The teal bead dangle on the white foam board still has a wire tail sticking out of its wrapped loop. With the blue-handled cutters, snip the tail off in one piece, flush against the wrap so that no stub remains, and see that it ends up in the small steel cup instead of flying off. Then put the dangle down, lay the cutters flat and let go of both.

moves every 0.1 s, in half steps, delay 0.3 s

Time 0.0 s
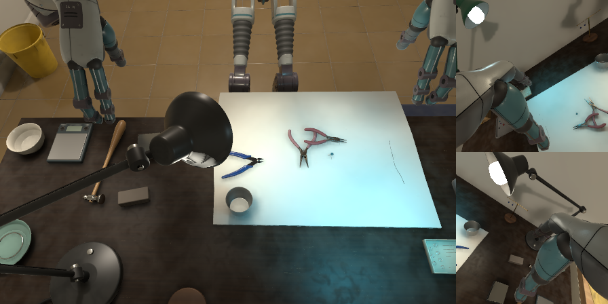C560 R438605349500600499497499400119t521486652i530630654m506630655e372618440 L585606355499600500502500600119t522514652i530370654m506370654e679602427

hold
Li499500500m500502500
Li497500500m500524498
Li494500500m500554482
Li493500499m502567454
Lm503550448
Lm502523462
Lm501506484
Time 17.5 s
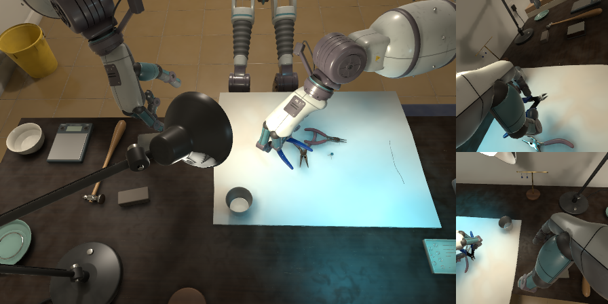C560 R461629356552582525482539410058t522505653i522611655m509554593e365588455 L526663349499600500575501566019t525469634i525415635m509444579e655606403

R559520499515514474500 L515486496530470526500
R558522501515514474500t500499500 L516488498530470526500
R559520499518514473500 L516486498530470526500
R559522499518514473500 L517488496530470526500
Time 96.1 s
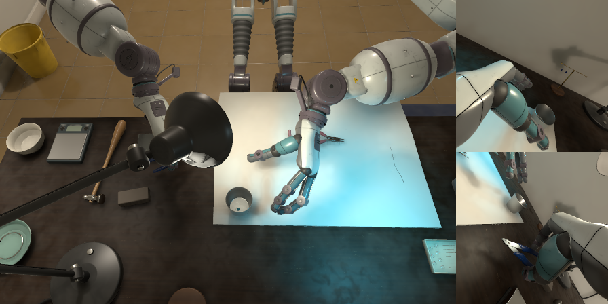C560 R452668342484590460555474420026t523525653i522587654m509556579e363594459 L515659319422553466460500592118t521512652i530376655m506371654e653628405

L464534482t500496500m500503500
L468528484t500496500i500500499m500508500
L473524486t500497499i500506499m500510499
Rt499509499i501491499 L479516489t500497499i500509499m500505500
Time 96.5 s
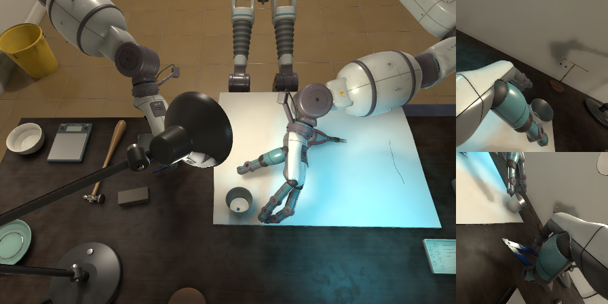C560 R452668342484590460555474420026t523525653i522587654m509556579e363594459 L508666315422553466461500592112t521508654i530377656m506373655e647632401

R502500501 L481514494t500496500i500508499m500505500
L485510494t500495500i500503500m500505500
L489508495t500498500m500501500
Lt500497500i500501500m501500500
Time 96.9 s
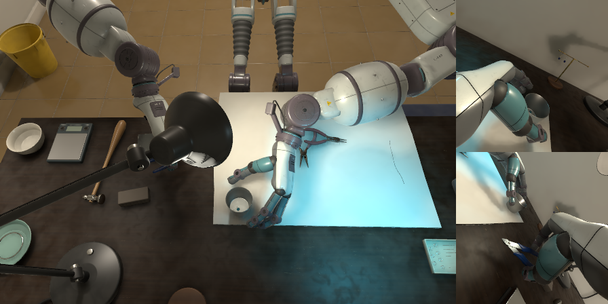C560 R452668342484590460555474420026t522525653i522587655m509556579e363594459 L502671313422553466461500592099t521502653i530384655m506382654e640636398

Lt500499500m500501500
Lt500498500i500501500
Lt500498500
Li500502500m500501500
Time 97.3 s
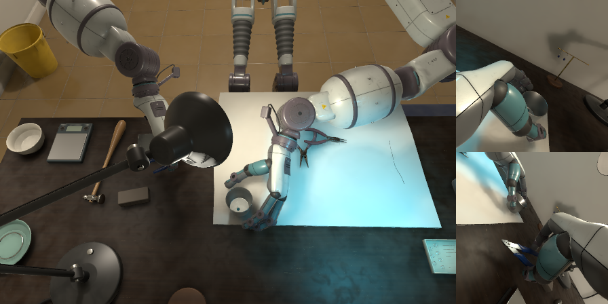C560 R452668342484590460555474420026t521525653i522587655m509556579e363594459 L500672312422553466460500592092t521498653i530386655m506385654e638638397

Lt500495500i500506500m500505500
Lt500492500i500509500m500508500
Lt500490500i500511500m500510500
Lt500489500i500511500m500511500
Rt501509498 Lt500489500i500511500m500511500
Lt500490500i500510500m500511500
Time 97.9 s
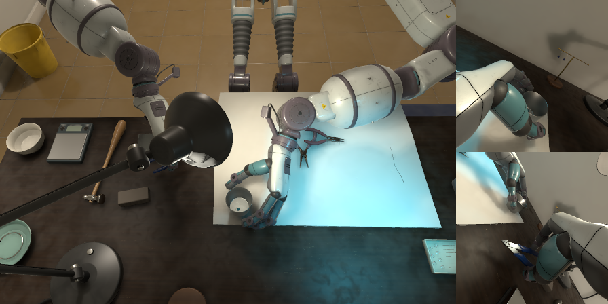C560 R452668342484590460555474420026t521525653i522587655m509556579e363594459 L501672312422553466460500592081t522493653i530392655m506391654e638638397

Lt500491500i500505500m500505500
Lt500503500i500499500m500505500
Lt500499500i500502500m500499500
Lt500495499i500505499m500501499
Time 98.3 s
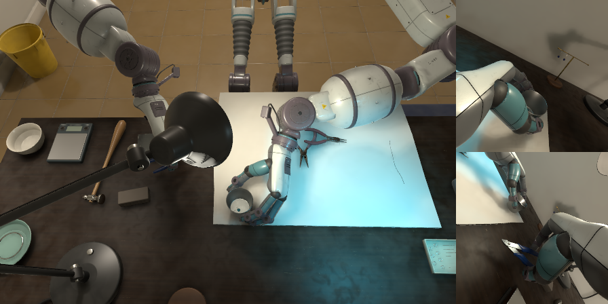C560 R452668342484590460555474420026t521525653i522587655m509556579e363594459 L501672312422553466460500592057t522482653i530404655m506404654e638638397

Lt500489499i500507499m500501499
Lt500490499m500502499
Lt501490499i500507499m500504500
Rt502509499
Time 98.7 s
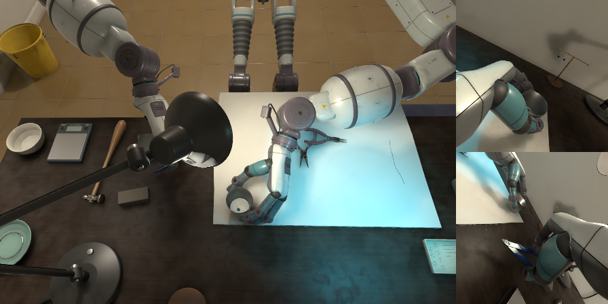C560 R452668342484590460555474420026t522525653i522588655m509556579e363594459 L501672312422553466460500592057t522483653i530405655m506406654e638638397

hold
hold
L502492501e503486497
L506484502
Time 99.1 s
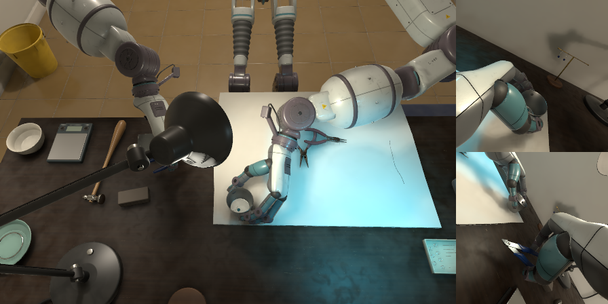C560 R452668342484590460555474420026t522525653i522588655m509556579e363594459 L501672312422553466460500592055t521481653i530406654m506406654e638638397

L513478506
L518478508501502498500
L530478506502510490500
L543482507503520482500e544432508
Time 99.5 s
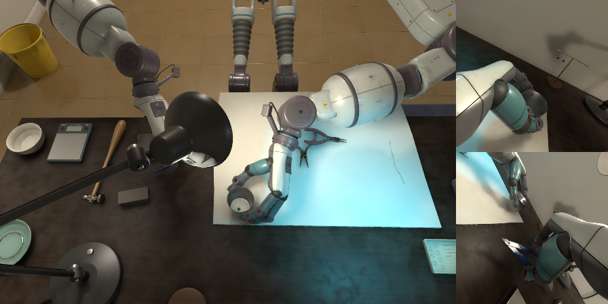C560 R452668342484590460555474420026t523525653i522588655m509556579e363594459 L501671312422553466460501592055t522481653i530406654m506407654e638636397

L553486509505526478500e551418513
L558488507506526476500e548412514
L560488506504526476500e540406513
L560490506505528474500e537408516
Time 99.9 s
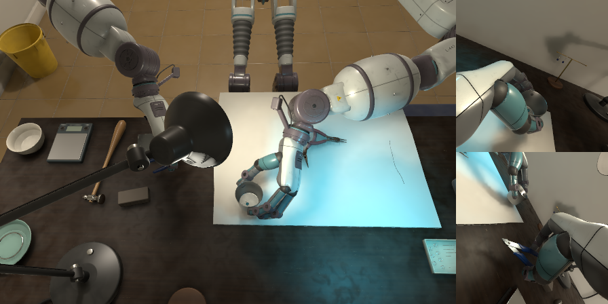C560 R452668342484590460555474420026t523525653i522588655m509556579e363594459 L506667314423557470465501594055t522481653i530406654m506407654e645628399

L558490507507528475500e530410517
L557490509507528475500e522408516
L553490508505526474500e512412512
L546494504502526475500e505422509
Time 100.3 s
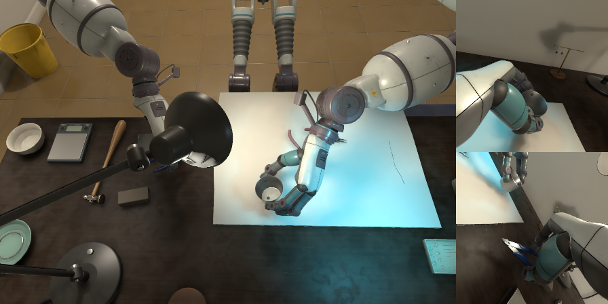C560 R452668342484590460555474420026t523525653i522588655m509556579e363594459 L518665316430571486484503599055t522481653i530406654m506407654e654610402

L534498502498524473500e495436502
L524500499493522471500e488448497
L517504501491522470500
L515506500493522471500
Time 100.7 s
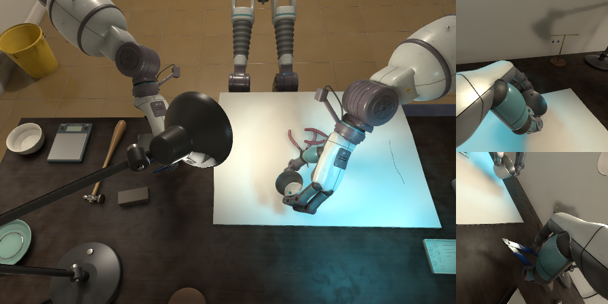C560 R452668342484590460555474420026t523525653i522588655m509556579e363594458 L532664319445584502507501600055t522481653i530406654m506407654e658592405

L513506499493520471500
L513506499490520472500
L514506502490520472500
L514506502491520470500e481466494
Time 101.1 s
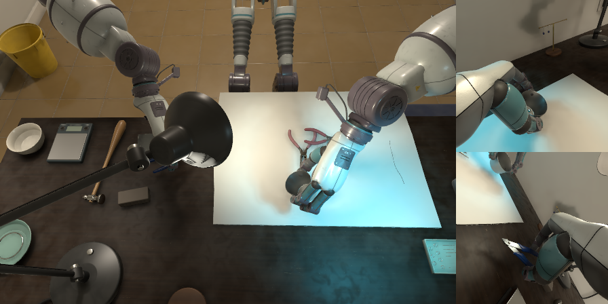C560 R452668342484590460555474420026t523525653i522588655m509556579e363594458 L537665319462593505522504598055t522481653i530406654m506407654e655583404

Re498494499 L513508501491522470500e476470490
L513508501490520472500e479470493
L510508502490518472500e478478491
L507510505488514471500e480498487
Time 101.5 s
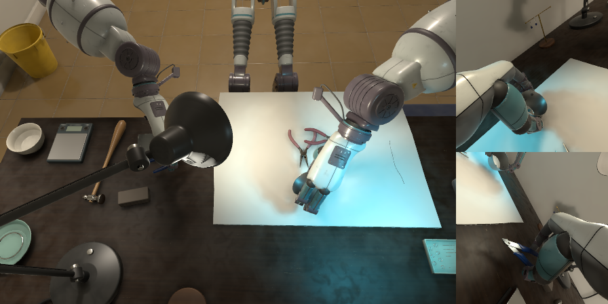C560 R452668342484590460555474420026t523525653i522588655m509556579e363594459 L541667319486599502539504592055t522481653i530406654m506407654e651577402

L496510505487508470500e476510481
L491514507483502469500
L486512507480500470500
L485514509480500470500
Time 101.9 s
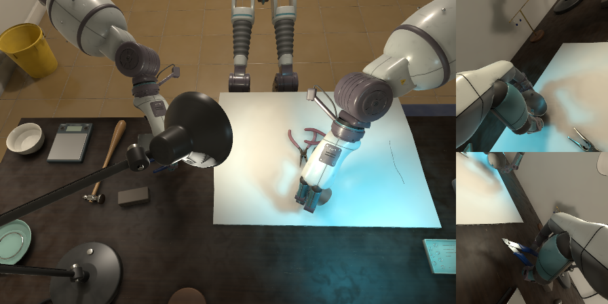C560 R452668342484590460555474420026t523525653i522588655m509556579e363593458 L544669319508600494552501586055t522481653i530406654m506407654e646574400

L491510507484500476500
L493506506490500483500
L494502504491500485500e462486486
L492502503489500485500
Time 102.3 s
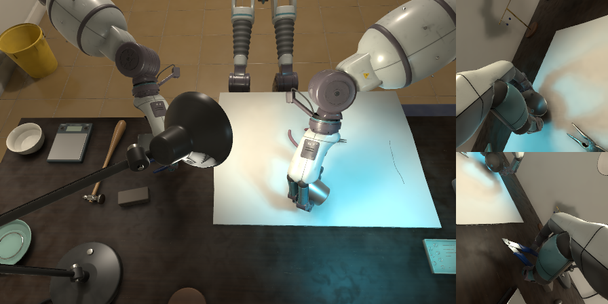C560 R452668342484590460555474420026t523525653i522588655m509556579e363593458 L543671320530594481553500585055t522481653i530406654m506407654e638574395

L491502505490500483500
L492498503490500483500
L493500506492500483500e469500487
Rt499509499i501490498 L494500504489500485500e475508487
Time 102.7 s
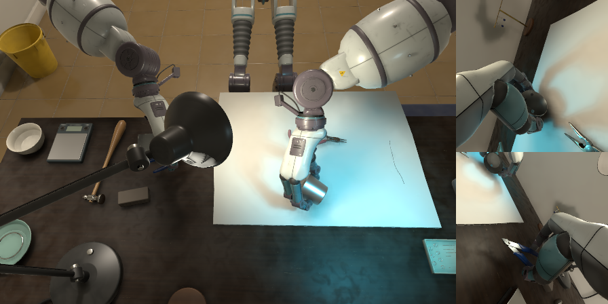C560 R452668342484590460555474420026t523525653i522587655m509556579e363594458 L542672321541587474553500585055t522481653i530406654m506407654e631572392

L494502504489500485500e478518486
L492500503489500485500
L493502506491500485500e472506488
L494498504492500488500e472504490
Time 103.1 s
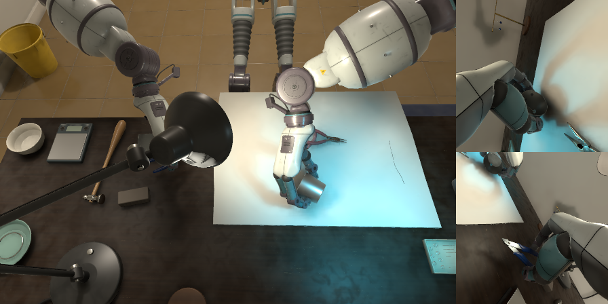C560 R452668342484590460555474420026t523525653i522587655m509556579e363593458 L541672321551580468553500585055t522481653i530406654m506407654e624572389

Lt499490499
L497498501499500497500
hold
Rt502509499 L500500500
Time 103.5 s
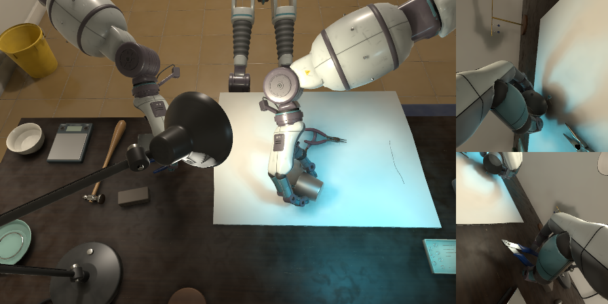C560 R452668342484590460555474420026t521525653i522587655m509556579e363593458 L540672322558572463553500585055t522481653i530406654m506407654e619574386

hold
hold
Rt501514498i502486497
Rt501517497i502484496
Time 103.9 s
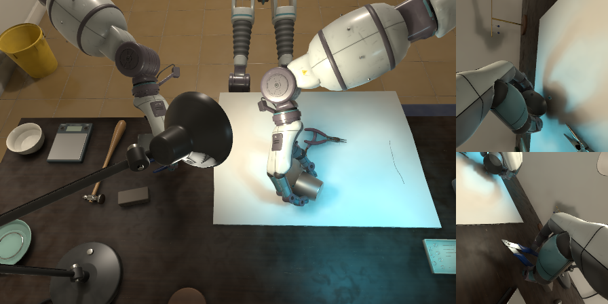C560 R452668342484590460555474420026t521525653i522587655m509556579e363593458 L540671322560571462553500585055t521481653i530406654m506407655e618574386

Rt501517497i502483496
Rt501517497
hold
hold
Rt501523495i503478494
Rt502524495i504476494
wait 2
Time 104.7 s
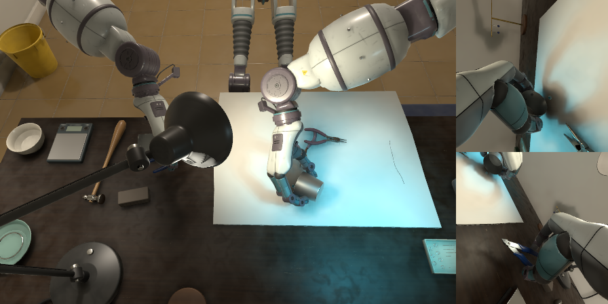C560 R452668342484590460555474420025t523525653i522587655m509556579e363594458 L540671322560571463553500585055t521481653i530406654m506407655e618574386

Rt502521495i503479494
Rt501514498i501486497
Rt501511498i501489497
Ri501489498 Lt501490499m500504499
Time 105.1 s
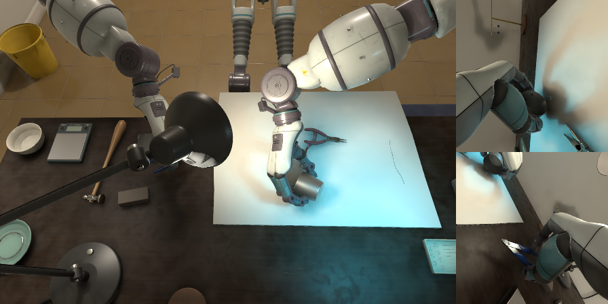C560 R452668342484590460555474420025t522526653i523586655m509556579e363593458 L540671322560571463553500585055t521481653i530406654m506407655e618574386

hold
Rt501513498i502487497 L505496498504500506500
Rt501511498i502488497 L511492494509500515500
L519488491514500523500
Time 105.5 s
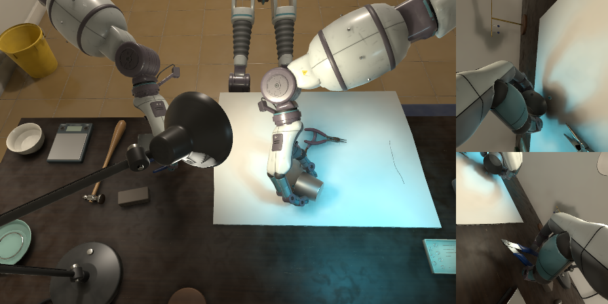C560 R452668342484590460555474420026t522525653i522587655m509556579e363593458 L540671322560571463553500585055t521481653i530406654m506407654e618574386

Rt501512498i502487497 L522486490518498529500
Rt501515498i502485497 L524486491517496531500e568508529
Rt501518497i502483496e500500500 L524488491513490530500e558508527
Rt502520496i503481495 L522490494511486531500e554516525
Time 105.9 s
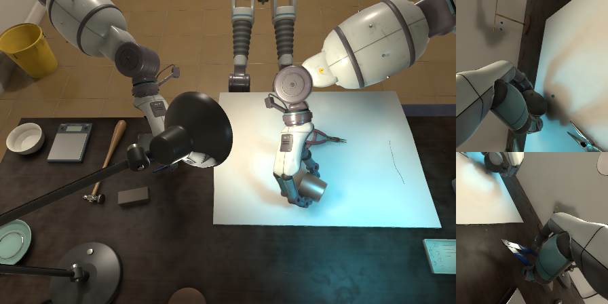C560 R452668342484590460555474420026t522525653i523587654m509556579e363594458 L542670321551580469552500585055t522481653i530406654m506407654e626574389

Rt502522495i503478494 L523496497511482531500e551522524
Rt502524495i504476494 L522488494509482530500e544516523
L523492497509482530500e543520523
Re502494496 L523492497509482530500e544518525
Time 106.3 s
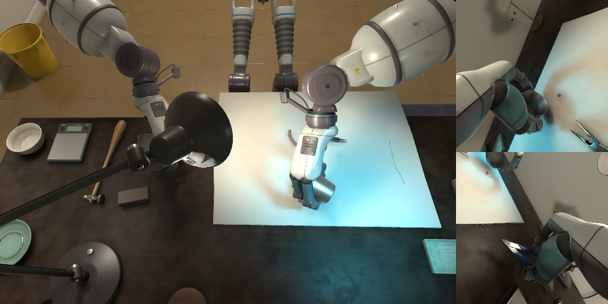C560 R452668342484590460555474420025t522526653i522587654m509556579e363594458 L546669320535591479546502589054t522481653i530406654m506407654e639577395

Rt502521496i503479495 L523492497509482530500
Rt501514498i501486497 L523496497510480528500
Rt501510498i501489497 L524492495510480528500
L523494497509482530500
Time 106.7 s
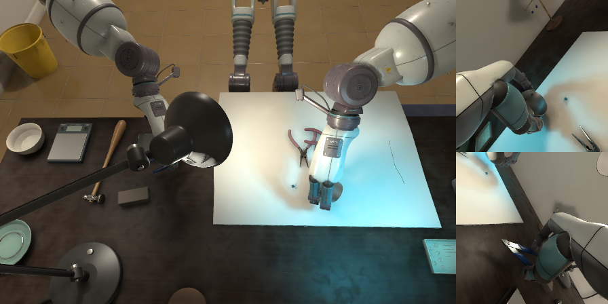C560 R452668342484590460555474420025t523526653i523587655m509556579e363593458 L550667320513599491531505595054t522481653i530406654m506407654e649580400

Rt501511498i501489498 L522492499509482530500
Rt501513498i501488498 L522496499509482530500e536520528
Rt501516497i502485497 L520498498507482529500e532520527
Rt501518497i502483496 L518502499503482529500e537528531
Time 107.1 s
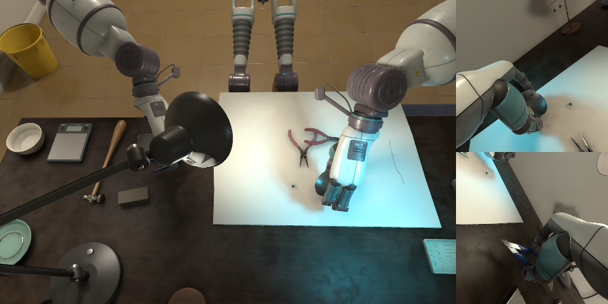C560 R452668342484590460555474420026t523525653i522587654m509556579e363593458 L555665319492600498516503599055t522481653i530406654m506407654e658585406

Rt502520496i503480495 L513504499497482532500e538532534
Rt501513498i502487497 L511504500495482533500
Rt500510499i501488498 L511508500496482531500
L509510499494482530500
